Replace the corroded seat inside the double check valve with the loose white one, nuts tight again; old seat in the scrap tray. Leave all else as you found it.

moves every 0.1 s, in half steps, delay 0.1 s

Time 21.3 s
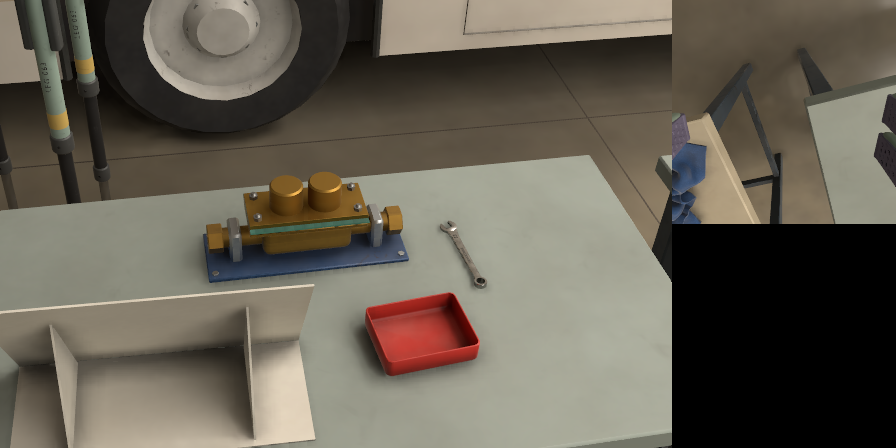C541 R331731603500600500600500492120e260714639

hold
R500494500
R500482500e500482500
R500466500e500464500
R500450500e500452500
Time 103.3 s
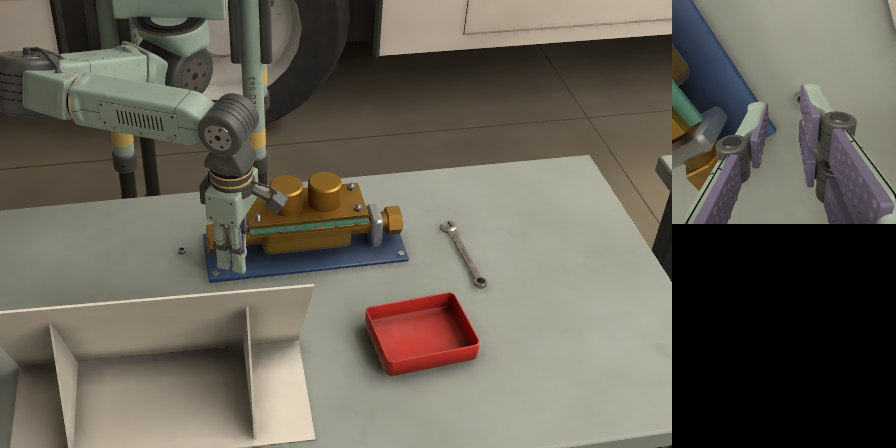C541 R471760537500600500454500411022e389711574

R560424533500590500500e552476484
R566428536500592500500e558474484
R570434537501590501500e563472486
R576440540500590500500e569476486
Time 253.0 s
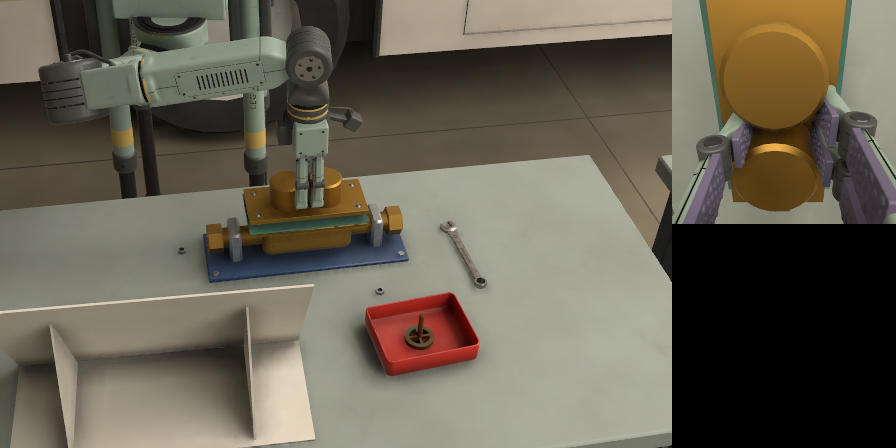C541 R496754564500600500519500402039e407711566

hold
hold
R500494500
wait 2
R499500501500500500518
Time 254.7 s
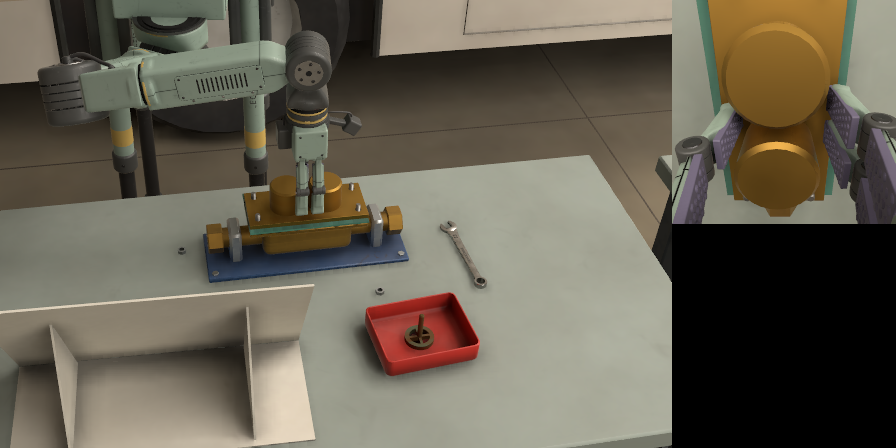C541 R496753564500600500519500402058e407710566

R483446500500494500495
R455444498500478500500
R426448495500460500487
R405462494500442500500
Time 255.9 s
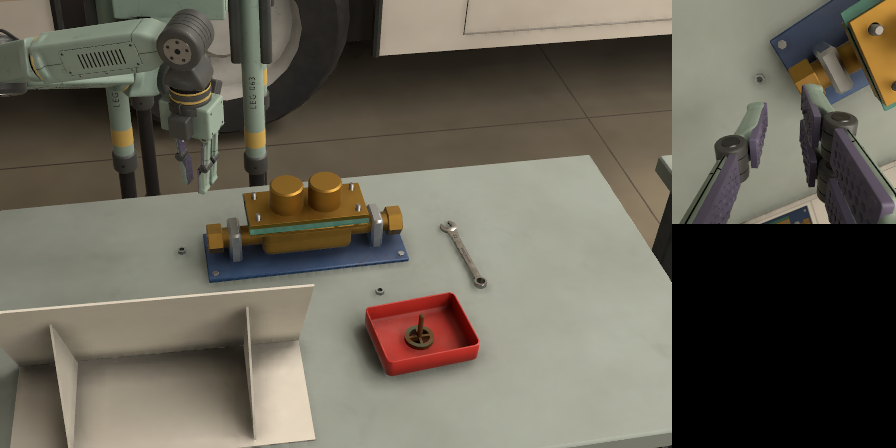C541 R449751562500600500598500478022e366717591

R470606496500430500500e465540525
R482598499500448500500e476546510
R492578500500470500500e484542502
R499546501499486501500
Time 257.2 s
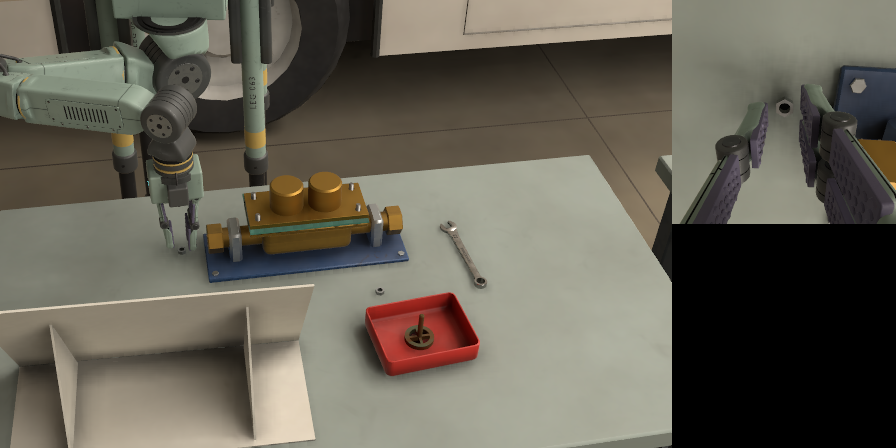C541 R443780561500600500597500525022e359729594

R500514500
hold
hold
R500500500501500499485
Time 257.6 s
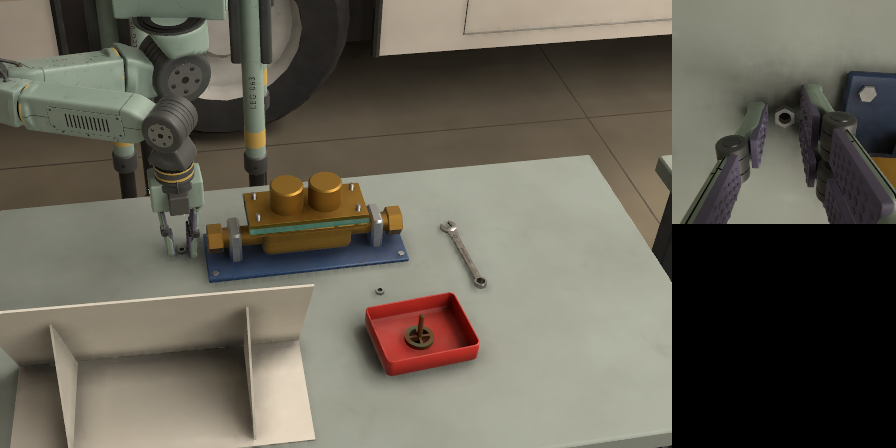C541 R443783561500600500597500525022e359730594

hold
R500500500500500500500
hold
hold
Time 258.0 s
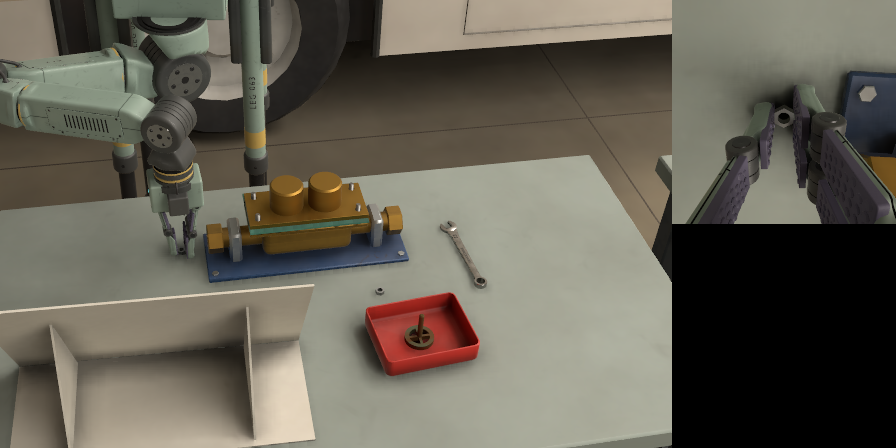C541 R443783561500600500597500525013e359730594

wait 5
R501502499
hold
hold
hold
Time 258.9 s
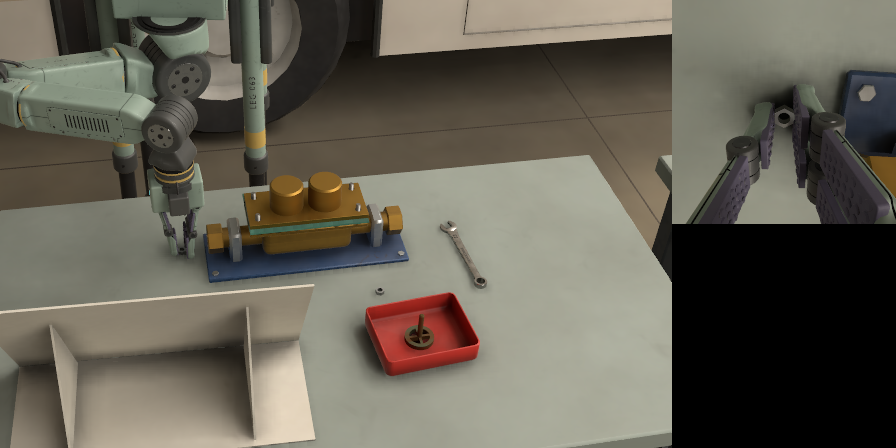C541 R443783561500600500597500525012e359730594

R500486500
R500468500
R500442500500496500500
R501420501500492500500
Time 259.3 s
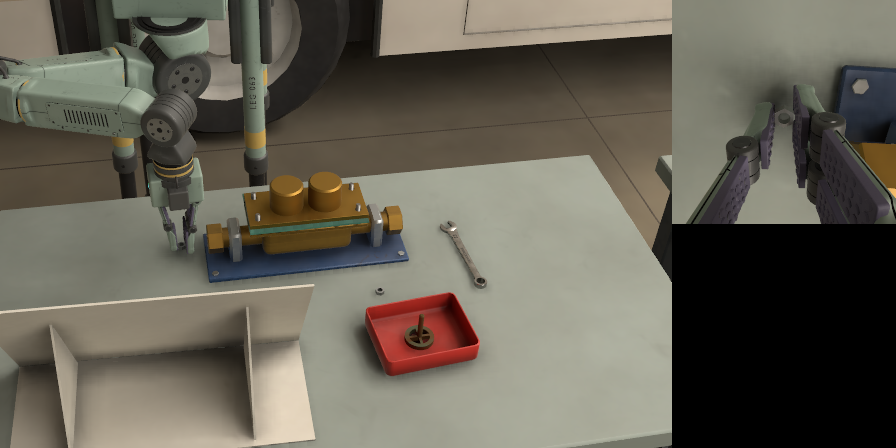C541 R443776561500600500597500526012e360728594

R509402503500478500500
R518396504500462500500e525442494
R534398505501452501500e535428490
R551408511501450501500e548436477
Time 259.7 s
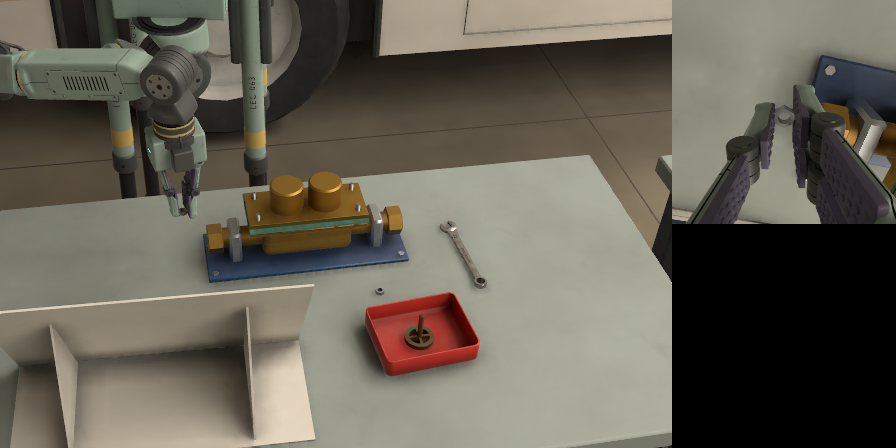C541 R447756562500600500588500547012e365716593

R567432515500452500500e557460458
R581450517500452500500e567478442
R591476518500454500500e575496431
R592500520500458500500
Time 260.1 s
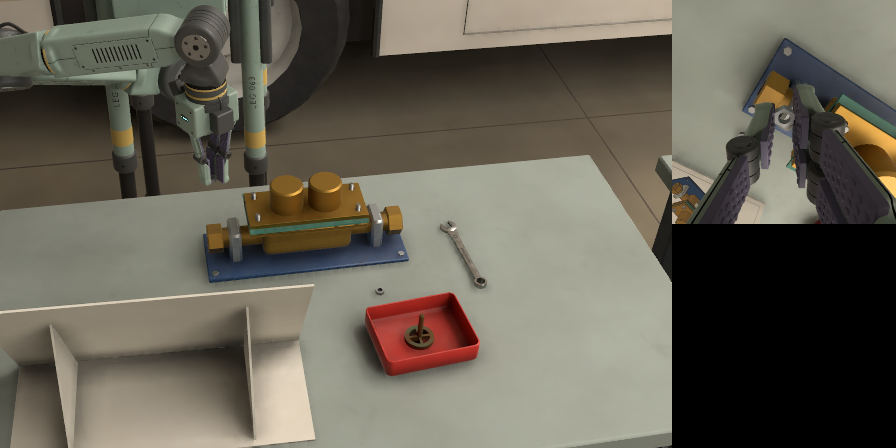C541 R462745565500600500568500573012e378711582

R572518514500470500500
R545522511500484497500
R521516504
R509508503
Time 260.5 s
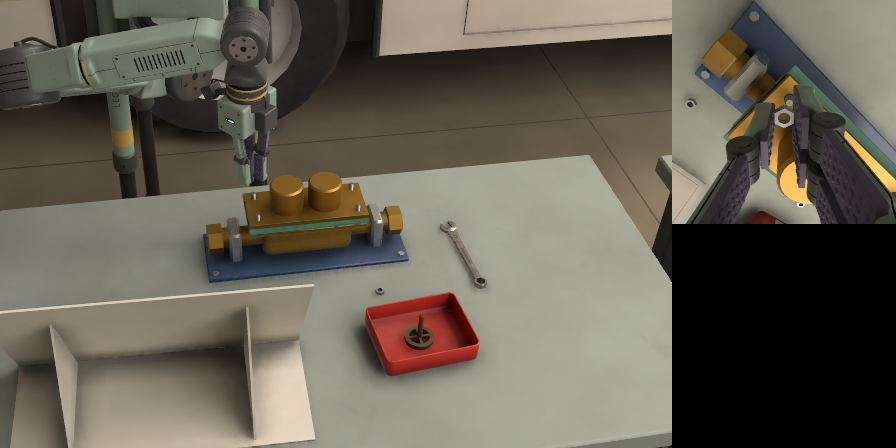C541 R473748567500600500556500583012e386712575

R503504500500500500500
hold
R500500500
hold
R500502500
R499514501
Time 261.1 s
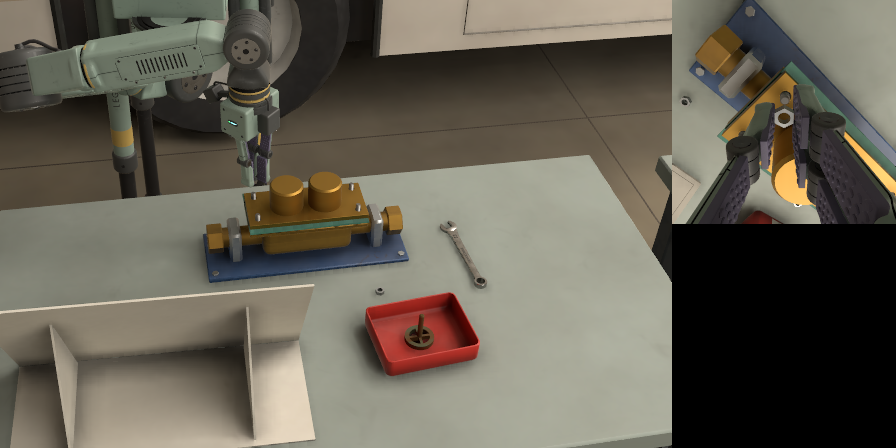C541 R474749568500600500556500583012e387712575

R499526501
R499528501
R500526500
R501522501
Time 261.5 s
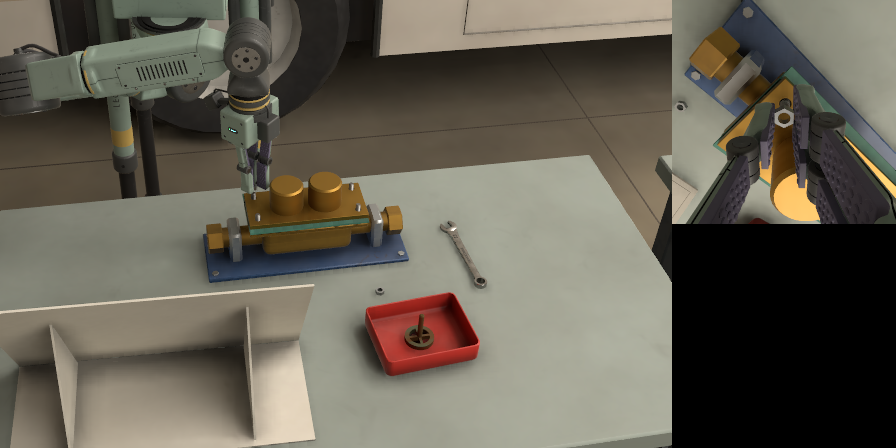C541 R473753568500600500556500583012e386715574

R500518500500508500500
R500510500500544500500
R500504500500584500500e493454527
R500504500500606500500e496466521
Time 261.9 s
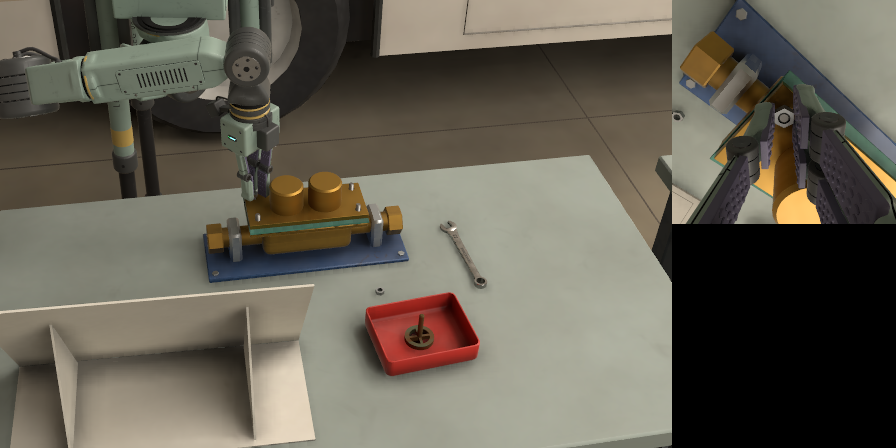C541 R474756568500600500571500570012e385711577

R500504500500614500500e500492506
R500504500501612501500e501496501
R499504499501614501500e500498500
R499504499500612500500e500506497
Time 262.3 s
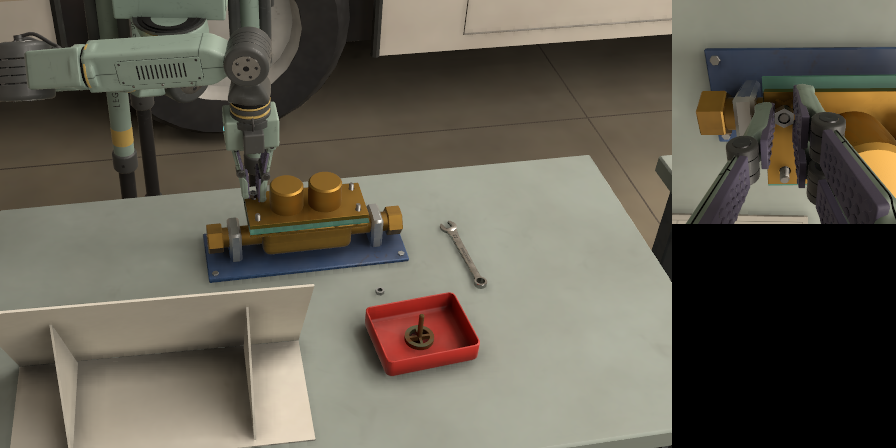C541 R474756568500600500600500499012e385709578

R499504499500614500500e499500501
R499504499500614500500e500500500
R497504500500612500500e500506497
R497504500500614500500e500502500
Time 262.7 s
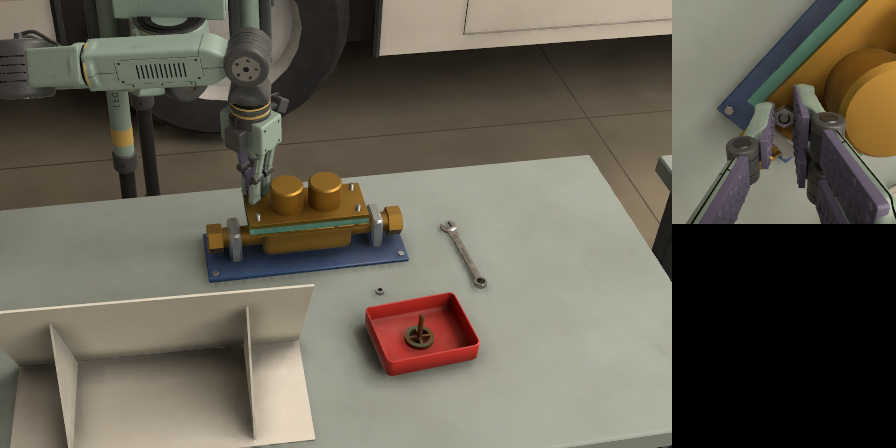C541 R474756568500600500569500427012e385710577

R497502500501612501500e500500500
R497502500501612501500e503504497
R497502500501614501500e501498501
R497502500501612501500e500500500
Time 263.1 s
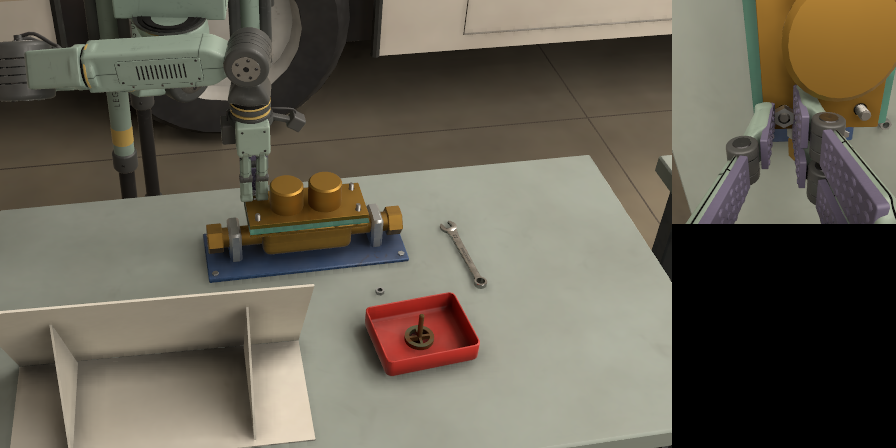C541 R474756568501600500497500400012e385710578

R497502500500614503500e499492504
R497502500500614503500e500494503
R496502501500612500500e499504499
R497502503500616500500e499500501
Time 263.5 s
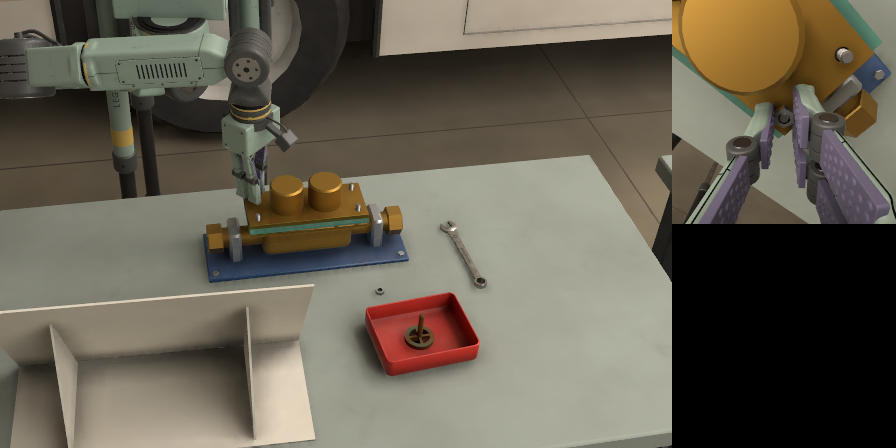C541 R474756568500600500426500433012e385709578

R497502503501612501500e500496503
R499502501501614501500e503504497
R499502501501612501500e500498500
R499502501501612501500e499496501
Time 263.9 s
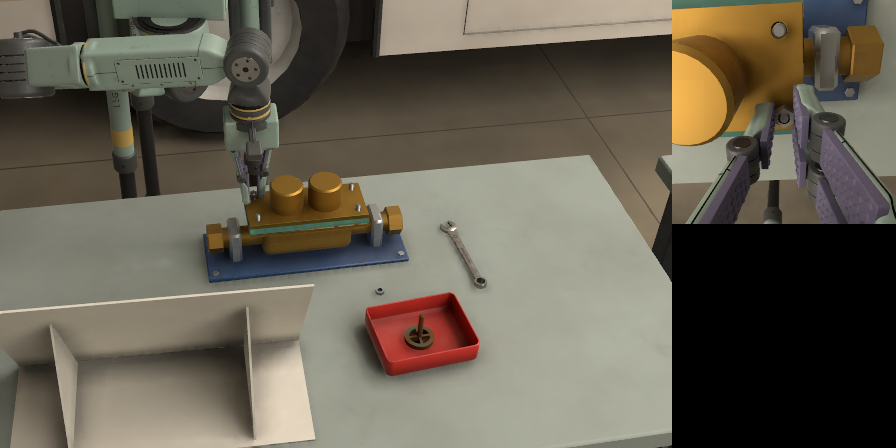C541 R474756567500600500400500506012e385709578

R499502501501612501500e500504497
R499502501500614500500e500502500
R499502501500604500500e500502500
R499502501500566500500
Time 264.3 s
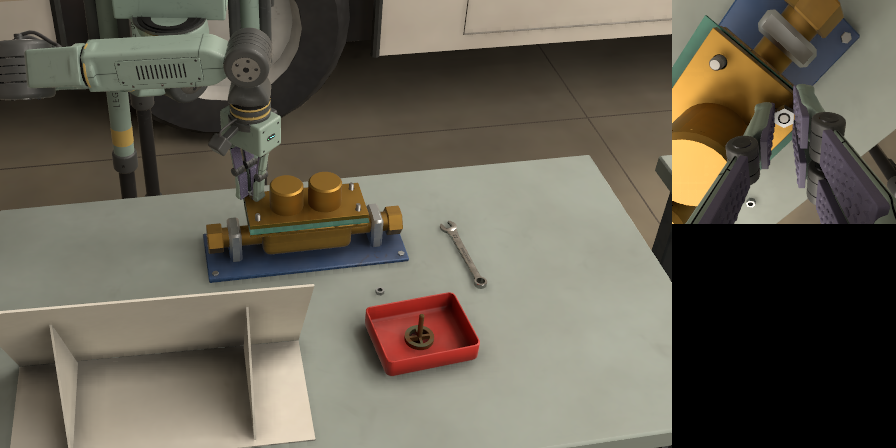C541 R474756568500600500435501576012e385709578

R499502501501528501500
hold
hold
R499502501500500500510
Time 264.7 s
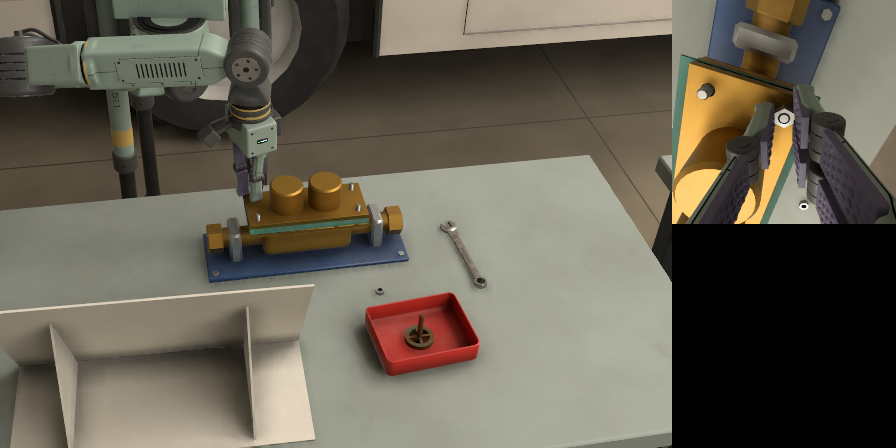C541 R474756568500600500452500588012e385708578

R499502501500500500506
hold
hold
R500500500500492500500
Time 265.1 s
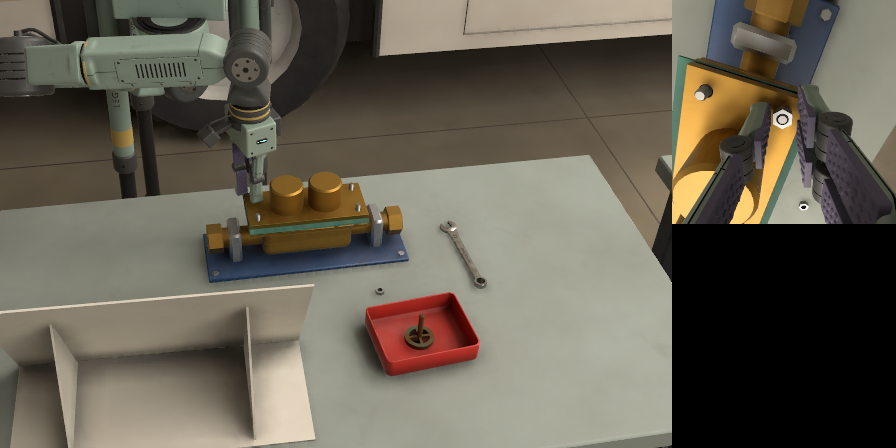C541 R473757568500600500452500588018e384708579

R500500500500454500500e503530480
R500500500500414500500
R501500499500392500500
R500500500500388500500e505532483
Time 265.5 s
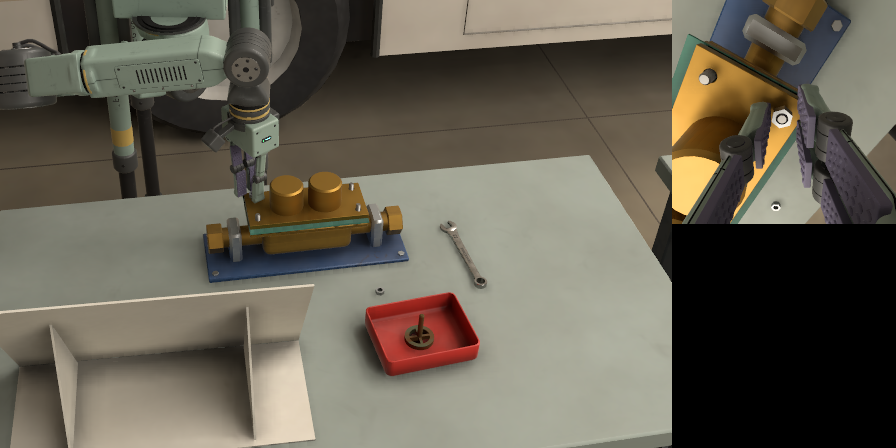C541 R473757568500600500422500562018e385716574

R501500501500386500500e507518490
R500500500500386500500e503504497
R500500500500386500500e500494503
R500500500500386500500e500494503
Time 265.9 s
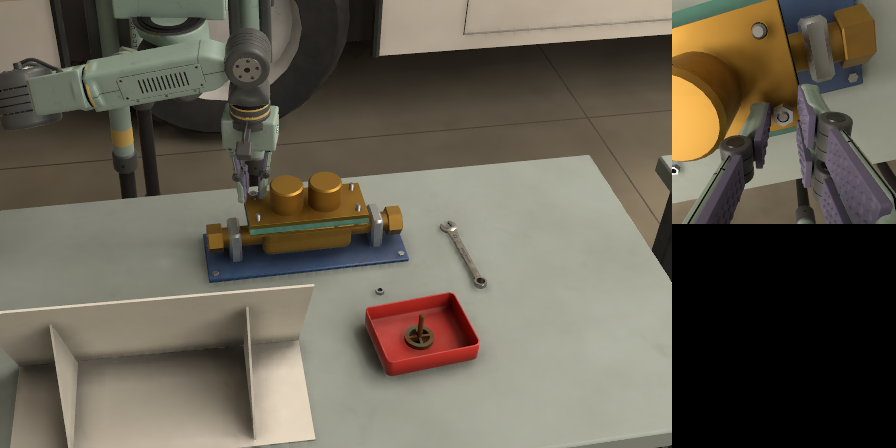C541 R474757568500600500401500486018e386718573

R500500500500386500500e500500500
R500500500500386500500e501502499
R500500500500386500500e500498500
R500500500500388500500e501496501
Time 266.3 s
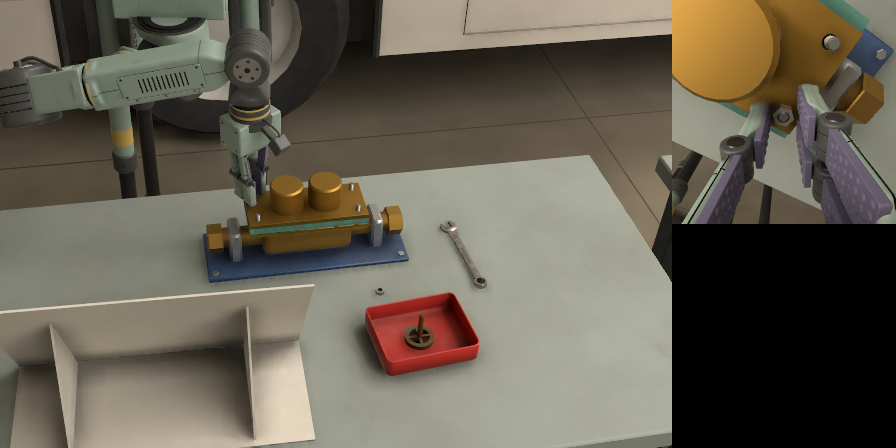C541 R473757568500600500441500419018e386718573

R500500500500386500500e501496501
R500502500500388500500e500506497
R500500500500386500500e500500500
R500500500500386500500e501502499
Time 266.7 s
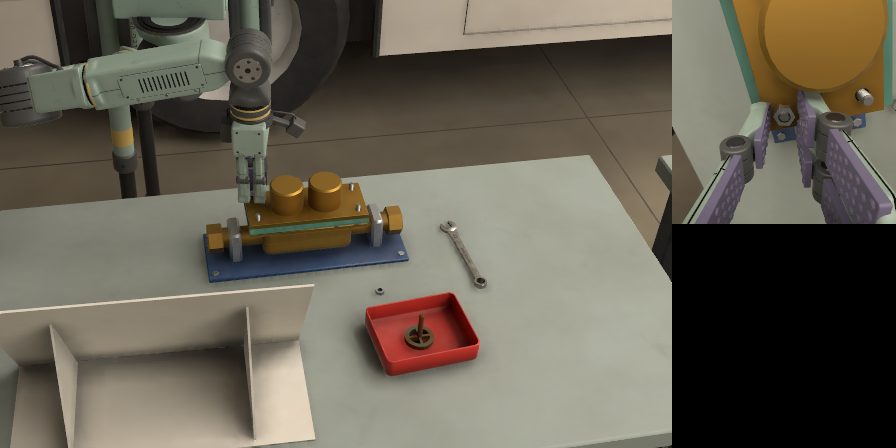C541 R474757568500600500518500402018e386718573

R500500500500388500500e500500500
R500500500500390500500e497494503
R500500500500388500500e499498501
R500500500500388500500e500502500
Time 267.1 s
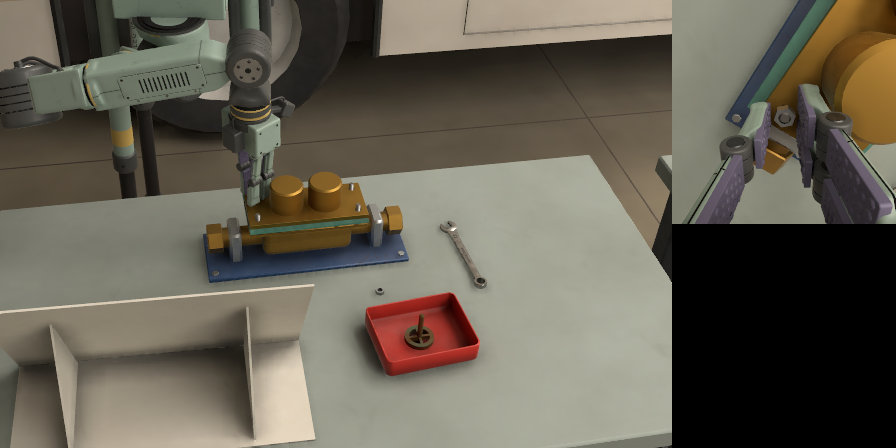C541 R473757568500600500583500444018e386718573

R500500500500386500500e500502500
R500500500500388500500e500506497
R500500500500388500500e500500500
R500500500500388500500e499492504
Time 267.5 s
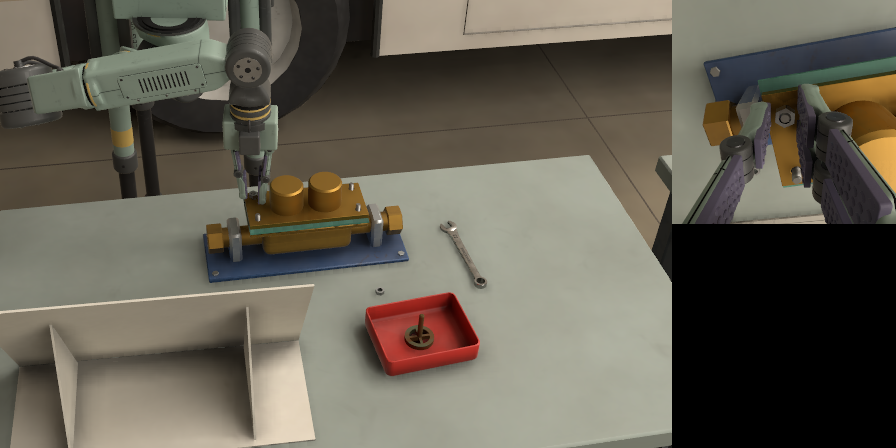C541 R474757568500600500598500522018e386718573

R500500500500388500500e500500500
R500500500500392500489
R500500500500430500500
R501500499500474500500
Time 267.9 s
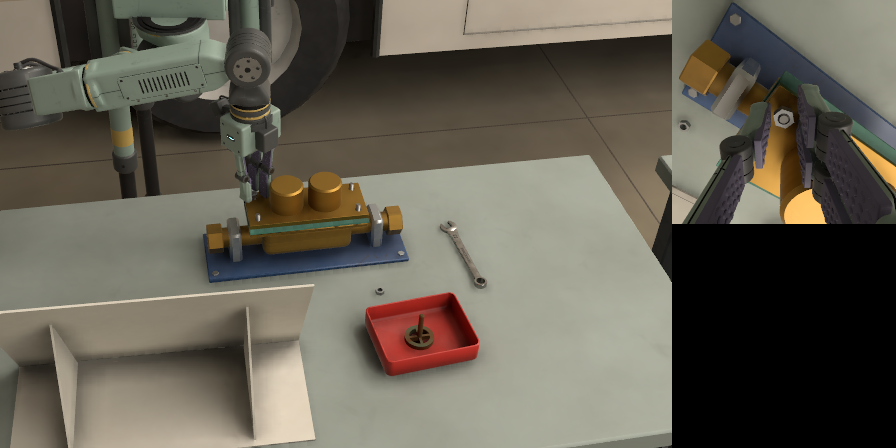C541 R473757568500600500556500583016e387722571

R500500500
hold
hold
hold
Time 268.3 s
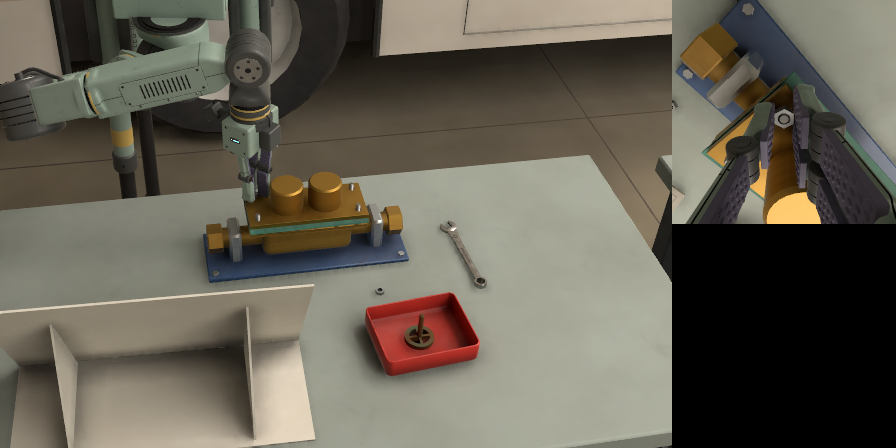C541 R474757568500600500552500586012e387722571

hold
R500500500500544500500
R500500500500588500500e491448527
R500500500500612500500
R500500500500612500500
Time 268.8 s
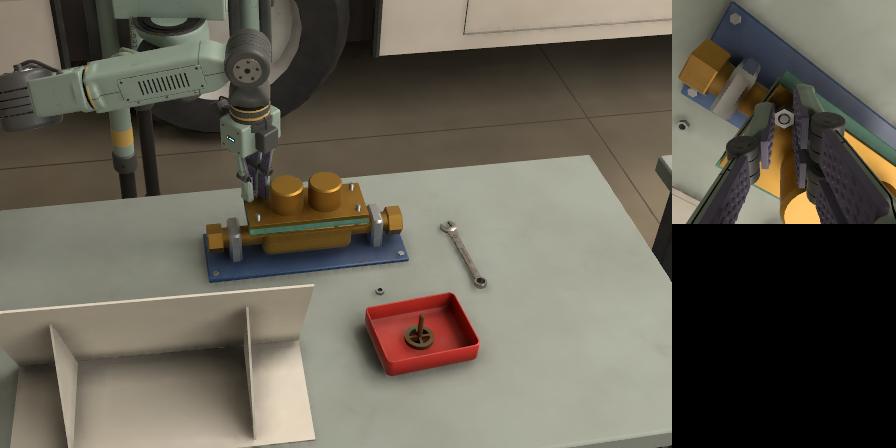C541 R474757568500600500581500559012e385714575

R500500500500614500500e497466520
R500500500500614500500e500494503
R500500500500612500500e501496501
R500500500500612500500e501498501
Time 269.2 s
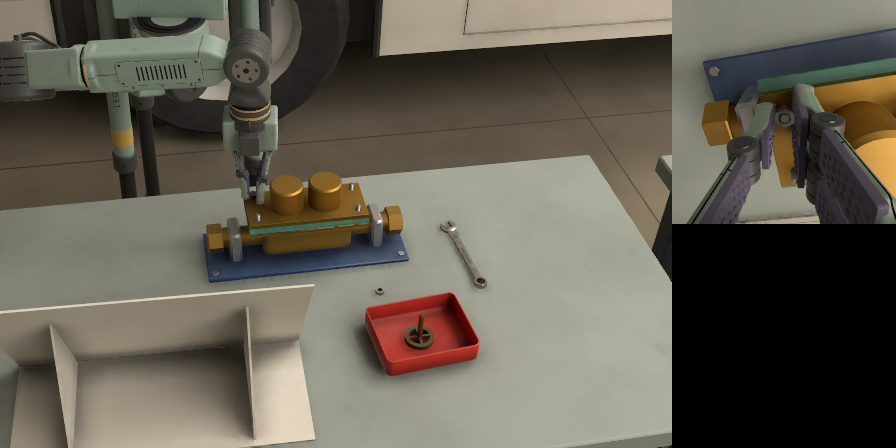C541 R474757568500600500598500482011e385710577

R500500500500612500500e503504497
R500500500500614500500e500498500
R500500500500614500500e500498500
R500500500500614500500e501504499
